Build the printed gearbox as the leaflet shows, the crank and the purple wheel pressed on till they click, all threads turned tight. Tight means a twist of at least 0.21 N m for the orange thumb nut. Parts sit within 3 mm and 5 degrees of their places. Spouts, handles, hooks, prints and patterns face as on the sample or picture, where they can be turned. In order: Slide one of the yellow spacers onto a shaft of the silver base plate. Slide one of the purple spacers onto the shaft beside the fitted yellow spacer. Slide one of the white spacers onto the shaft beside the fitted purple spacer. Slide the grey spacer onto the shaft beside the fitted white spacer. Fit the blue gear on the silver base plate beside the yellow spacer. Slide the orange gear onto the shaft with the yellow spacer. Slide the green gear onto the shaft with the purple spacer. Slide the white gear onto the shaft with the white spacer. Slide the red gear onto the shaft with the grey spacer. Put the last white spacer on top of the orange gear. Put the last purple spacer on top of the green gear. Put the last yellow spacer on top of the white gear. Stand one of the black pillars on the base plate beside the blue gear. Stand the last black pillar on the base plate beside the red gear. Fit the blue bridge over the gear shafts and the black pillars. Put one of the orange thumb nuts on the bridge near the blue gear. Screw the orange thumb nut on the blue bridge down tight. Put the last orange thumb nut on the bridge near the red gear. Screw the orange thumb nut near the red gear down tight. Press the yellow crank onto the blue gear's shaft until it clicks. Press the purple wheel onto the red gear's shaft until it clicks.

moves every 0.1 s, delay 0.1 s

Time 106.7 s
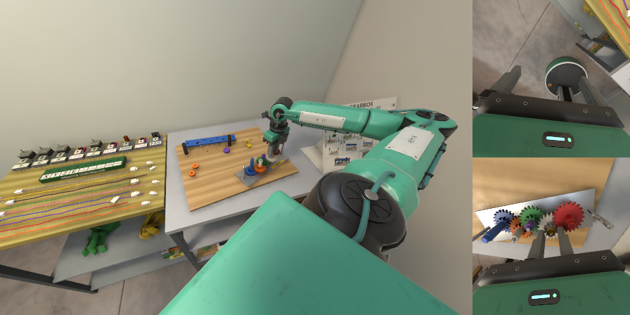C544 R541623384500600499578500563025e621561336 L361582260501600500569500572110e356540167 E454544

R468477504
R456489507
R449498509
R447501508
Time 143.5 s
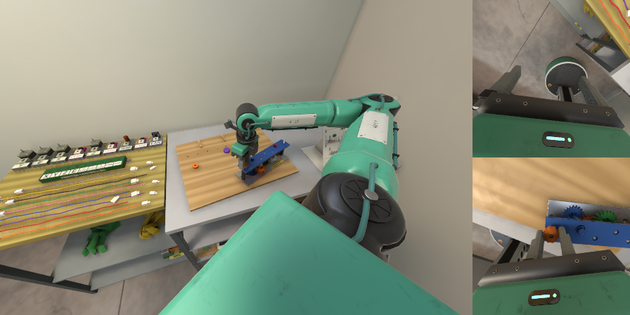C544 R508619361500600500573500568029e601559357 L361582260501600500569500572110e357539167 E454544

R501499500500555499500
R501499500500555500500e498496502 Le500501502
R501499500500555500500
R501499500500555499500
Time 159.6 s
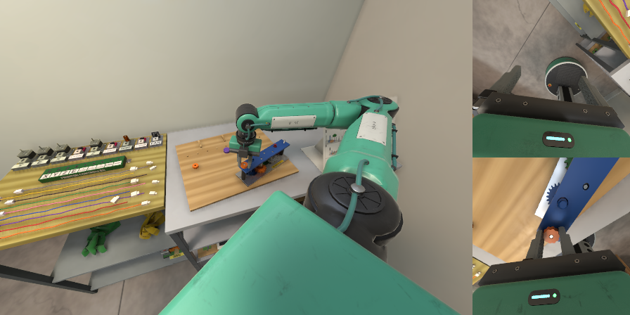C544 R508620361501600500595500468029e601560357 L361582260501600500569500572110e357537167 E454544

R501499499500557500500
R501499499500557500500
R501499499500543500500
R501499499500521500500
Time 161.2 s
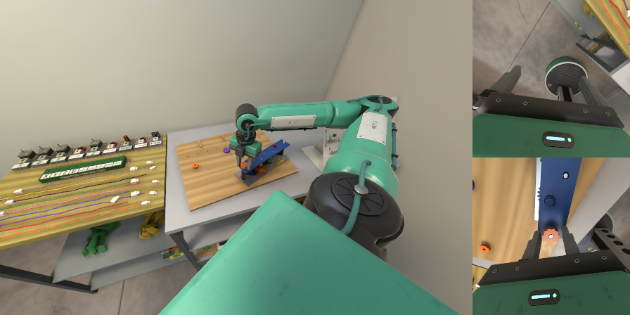C544 R508620361501600500593499464039e600560357 L361582260501600500569500572110e357537167 E454544

R501500499500443500500
R500499499500442501500
R500499499500443501500
R501499499500443500500e498497501 Le500500501
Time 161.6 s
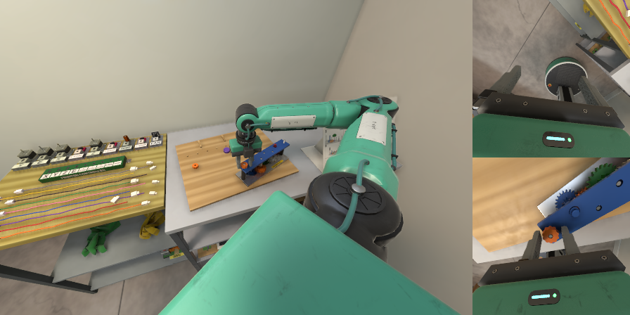C544 R508620361501600500589500545039e601560357 L361582260501600500569500572110e357537167 E454544

R500499499500443500500
R500498499500443501500
R501499499500443500500
R501499499500442500500
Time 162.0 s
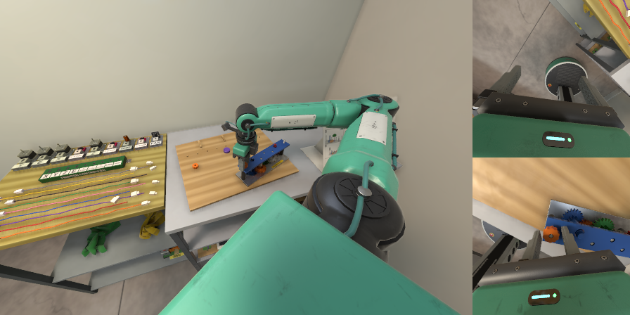C544 R508620361501600500537500593039e601559357 L361582260501600500569500572110e357537167 E454544

R500499499500443500500
R500500499500443500500
R500500499500443500500
R501499499500443501500
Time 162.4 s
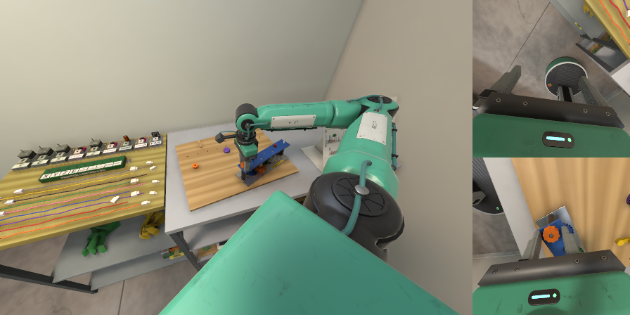C544 R508620361501600500455501589039e600560357 L361582260501600500569500572110e357537167 E454544

R501499499500443501500
R501499499500443500500
R500499499500443500500
R500499499500443500500
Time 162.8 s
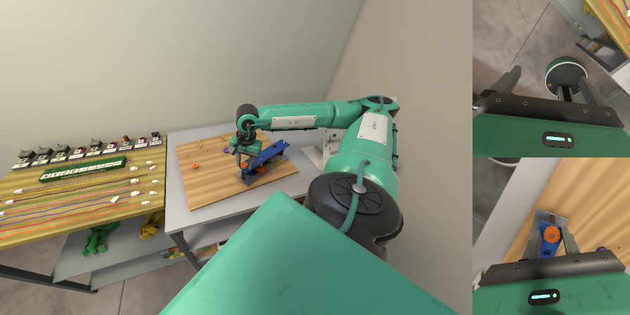C544 R508620361501600500401501516039e600560357 L361582260501600500569500572110e357537167 E454544

R501499499500443500500e498497502
R501499499500443500500 Le499503502
R500499500500443500500e498498502 Le499505502
R500500499500443500500
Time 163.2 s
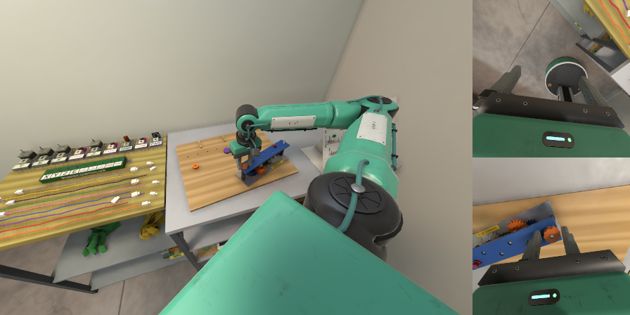C544 R508620361501600500422500438039e600560357 L361582260501600500569500572110e357538167 E454544

R500498500500443500500
R501500499500457500500
R501499499500480500500
R501499499500495500500
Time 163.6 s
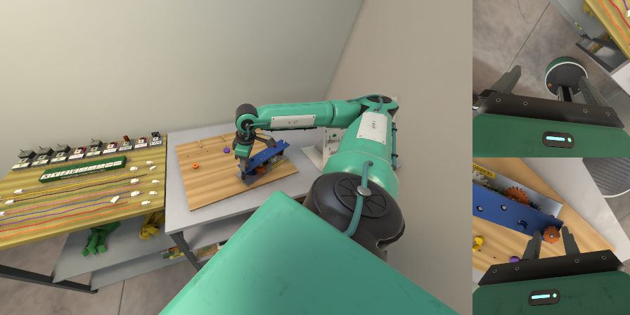C544 R508620361501600500479500402039e600560357 L361582260501600500569500572110e357538167 E454544

R500499499500499500461
R500499499
hold
hold
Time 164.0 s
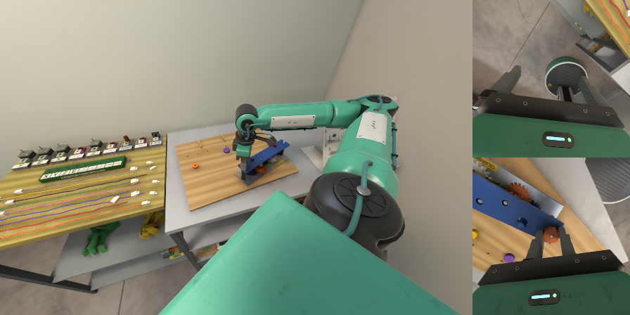C544 R508620361501600499481500402028e600560357 L361582260501600500569500572110e357538167 E454544

hold
R501499499500515500500
R501499499501538500500
R501499499501552500500
R501499500500556500500
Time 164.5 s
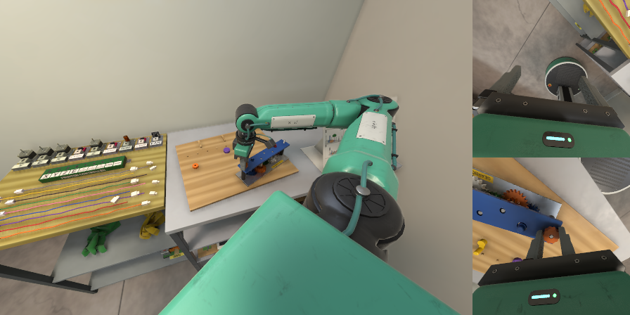C544 R508620361501600499457500410028e600560357 L361582260501600500569500572110e357538167 E454544

R501499500500557500500
R501499500500558499500
R501499500500558499500
R501499500500557499500
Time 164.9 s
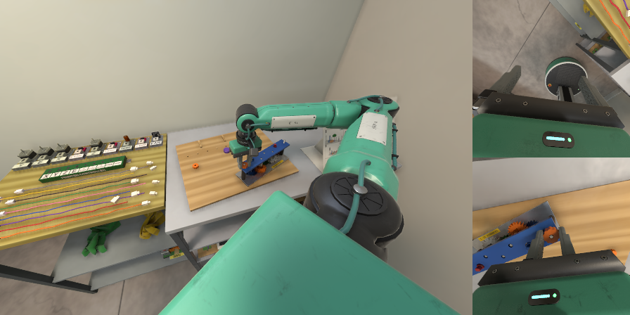C544 R508620361501600499404500471028e601560357 L361582260501600500569500572110e357538167 E454544

R501499500501557499500
R501499500500557499500
R502499500500558499500
R502499500500558499500e498497501 Le500501501
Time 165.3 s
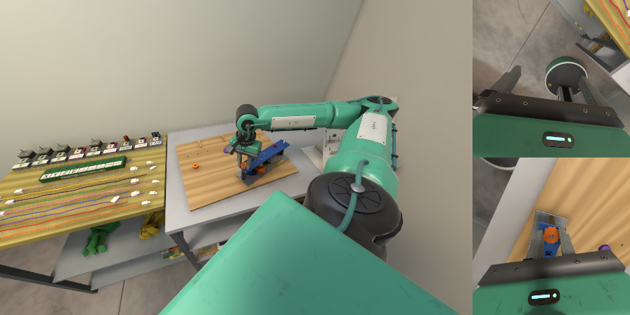C544 R508620361500600499414500551028e601560357 L361582260501600500569500572110e357538167 E454544

R502499500500557499500
R502499500500557499500
R502499500500557499500
R502499499500557499500
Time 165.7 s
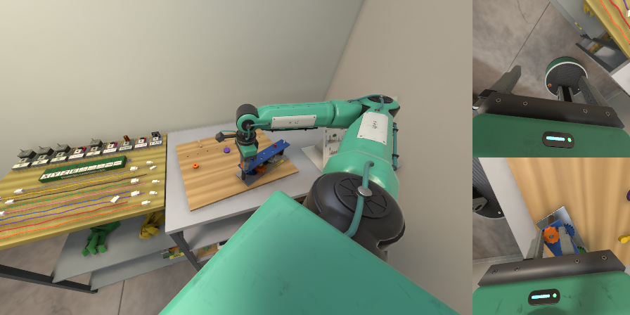C544 R508620361500600500491500600028e601560357 L361582260501600500569500572110e357538167 E454544

R502499499499557499500
R502499499499557499500
R502499499500557499500
R502499499500557500500
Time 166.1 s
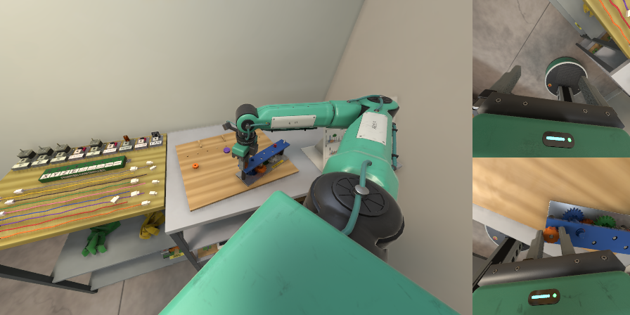C544 R508620361500600500568500573028e601560357 L361582260501600500569500572110e357538167 E454544

R502499499500557500500
R502499498500557500500
R502499498500558500500
R502499498500557500500
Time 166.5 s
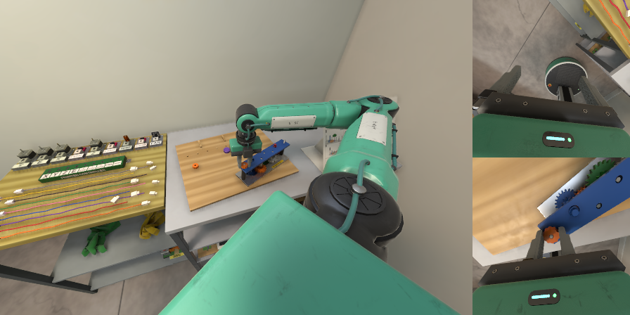C544 R508620361500600500600499509028e601560357 L361582260501600500569500572110e357538167 E454544

R501499498500557500500e498497502
R501499498500557499500
R501499498500557500500
R501499499500557500500
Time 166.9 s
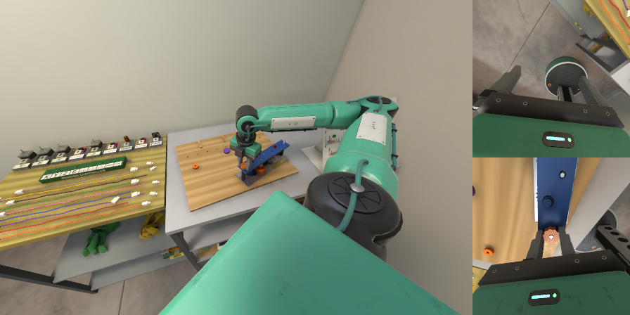C544 R508621361501600500573500432028e600560357 L361583260501600500569500572110e357538167 E454544

R501499499500543500500
R501499499500520500500
hold
hold
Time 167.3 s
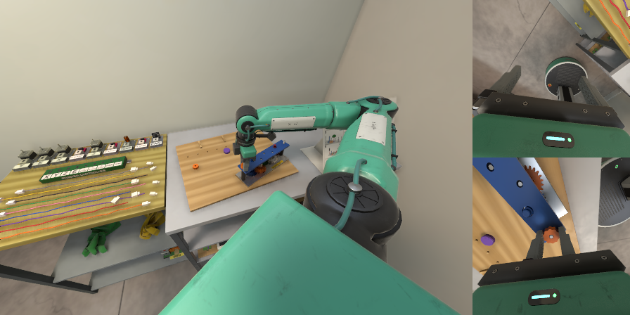C544 R508621361501600500523500403028e601561357 L361583260501600500569500572110e357538167 E454544

R501499499500500500510
hold
hold
R500499499
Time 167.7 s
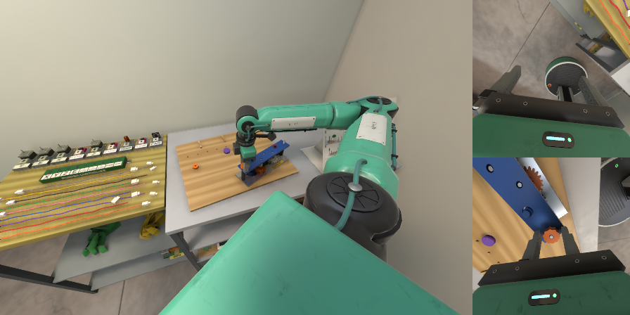C544 R508621361501600500523500403038e601561357 L361583260501600500569500572110e357538167 E454544

R500499499500495500500
R500499499500475500500
R500499499500454500500
R500499499500445500500
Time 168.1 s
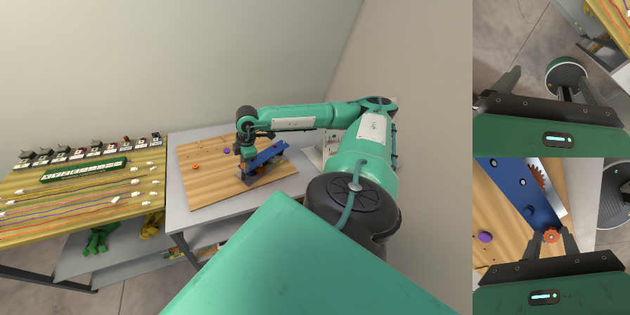C544 R508621361501600500546500411038e600561357 L361583260501600500569500572110e357538167 E454544

R501499499500443500500
R501499499500443500500
R501499499500443500500
R500499499500443500500
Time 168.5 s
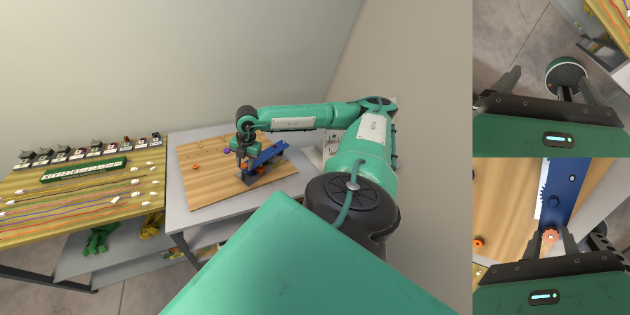C544 R508621361501600500593499464038e601561357 L361583260501600500569500572110e357538167 E454544

R500500499500443500500
R500499499500443500500
R501499499500443501500
R501499499500443501500
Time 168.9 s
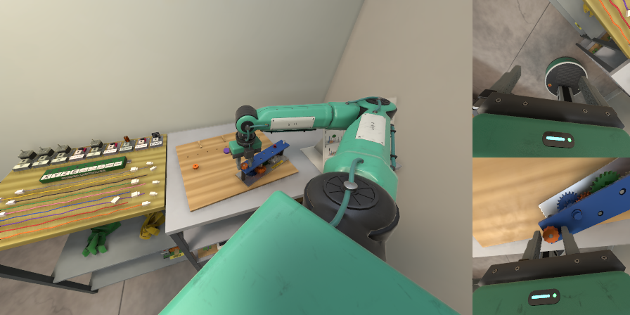C544 R508621361501600500589499545038e600561357 L361583260501600500569500572110e357538167 E454544

R501499499500442500500
R500499499500442500500
R500499499500443500500
R501499499500443500500e499497501 Le500500501
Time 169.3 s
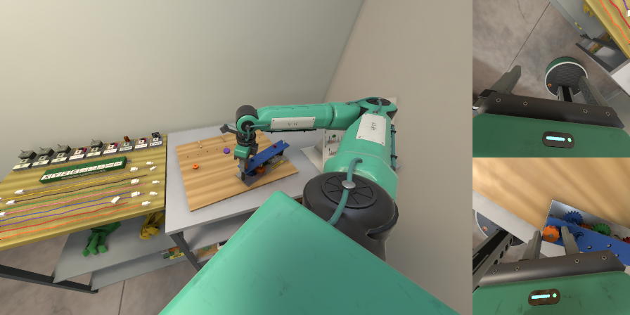C544 R508621361501600500526500597038e600561357 L361583260501600500569500572110e357538167 E454544

R501499499500443500500
R500499499500443501500
R500500499500443500500
R500499499500443500500
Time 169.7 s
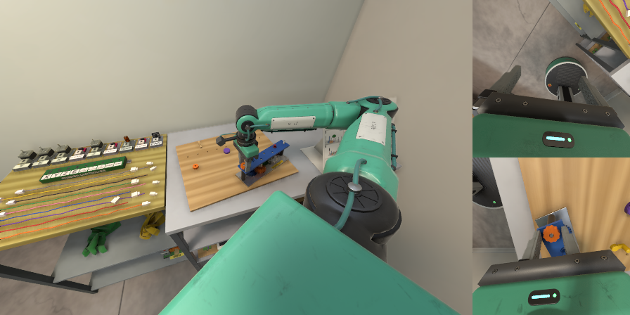C544 R508621361501600500446501584038e601561357 L361583260501600500569500572110e357538167 E454544

R501499499500443500500
R501499499500443500500
R501499499500443500500
R500499499499443500500
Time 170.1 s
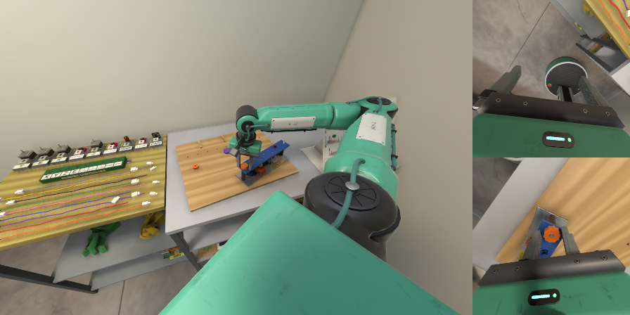C544 R508621361501600500401501516038e601561357 L361583260501600500569500572110e357538167 E454544

R500499499499443500500
R500499499500443500500
R501500499500443500500
R501500499500443500500
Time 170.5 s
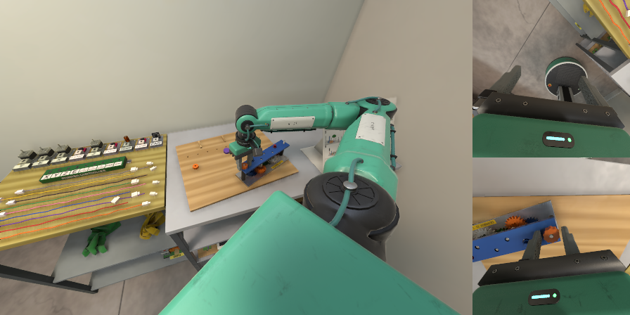C544 R508621361501600499429501430038e600561357 L361583260501600500569500572110e357538167 E454544

R501499500500448501500
R500498500500468501500
R500499499
hold
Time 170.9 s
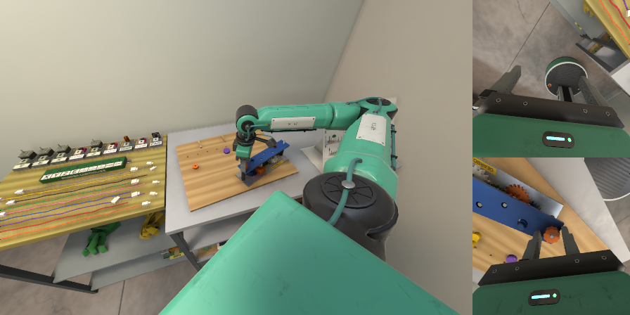C544 R508621361501600499481500402038e600561357 L361583260501600500569500572110e357538167 E454544

R501500499500500500462
R501499499
hold
hold
hold
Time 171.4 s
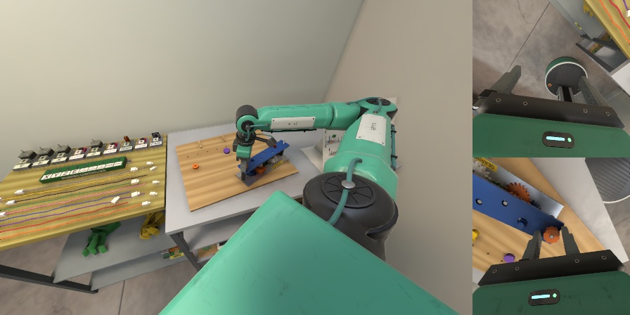C544 R508621361501600499481499402038e601561357 L361583260501600500569500572110e357538167 E454544

hold
hold
hold
R500499499501505500500
R500499499501524500500e498497502
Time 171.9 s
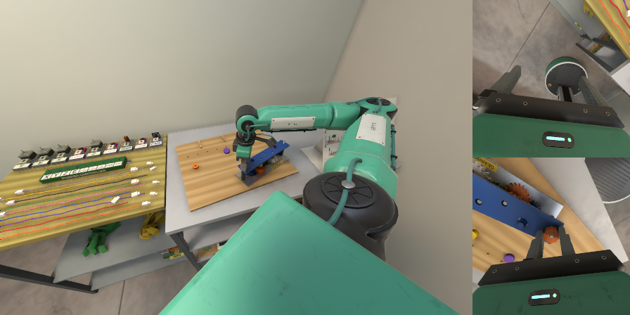C544 R508621361501600499481499402028e601561357 L361583260501600500569500572110e357538167 E454544

R500499499501542499500
R501499499501551499500
R501499500501552500500
R501499500501552500500
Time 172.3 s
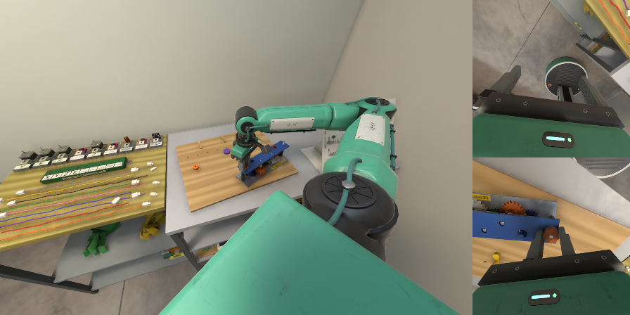C544 R508622361501600499428500431028e601561357 L361584260501600500569500572110e357539167 E454544

R501499500500552499500
R501499500500553499500
R501499500501553499500
R501499500501553499500
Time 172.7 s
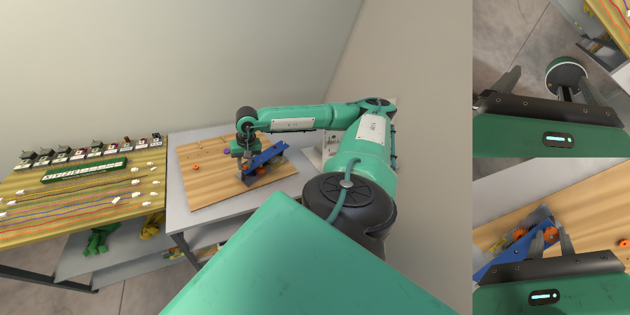C544 R508622361500600499401500490028e601562357 L361584260501600500569500572110e357539167 E454544

R501499500500552499500
R502499500500552499500
R502499500500553499500
R502499500500553499500
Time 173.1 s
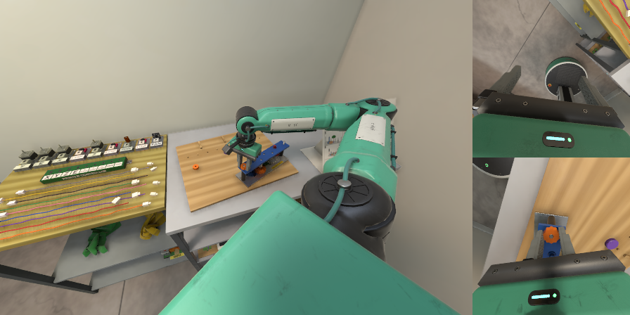C544 R508622361500600499421500562028e601562357 L361584260501600500569500572110e357539167 E454544

R502499500500553499500
R502499500500552499500
R502499499499552499500
R502499499499552499500
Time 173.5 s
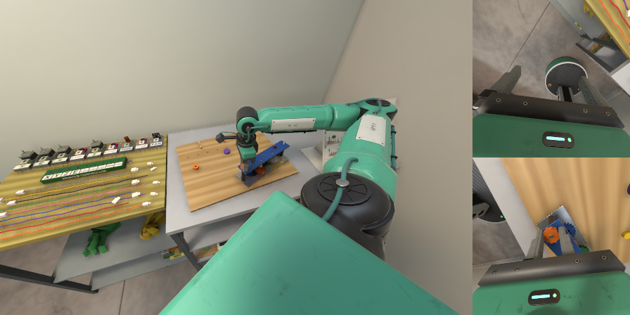C544 R508622361500600500487500599028e601562357 L361584260501600500569500572110e357539167 E454544

R502499499499553499500e498498502 Le501500502
R502499499499553499500
R502499499499556499500
R502499499499555500500
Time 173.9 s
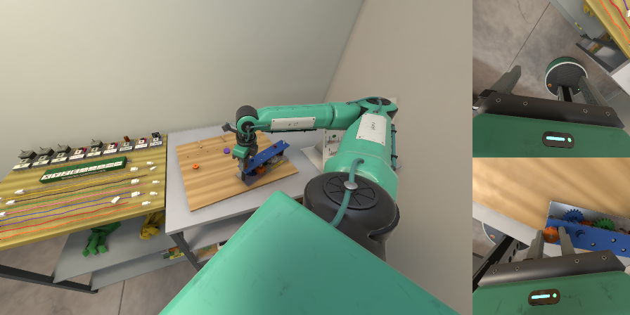C544 R508621361500600501557499582028e601561357 L361583260501600500569500572110e357538167 E454544

R502499498499552500500
R502499498500552500500
R502499498500551500500
R502499498499543500500
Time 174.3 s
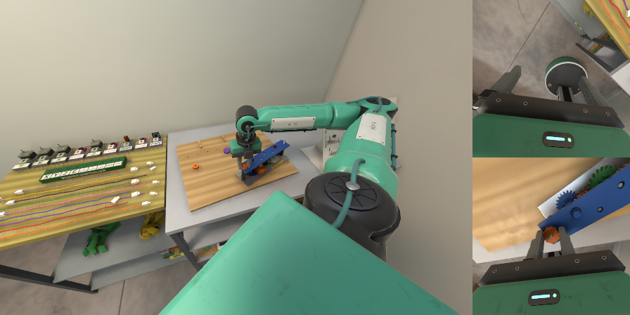C544 R508621361501600501600499508028e601561357 L361583260501600500569500572110e357538167 E454544

R501499498499534500500
R501499498500524500500
R501499498500517500500
R501499498500512500500
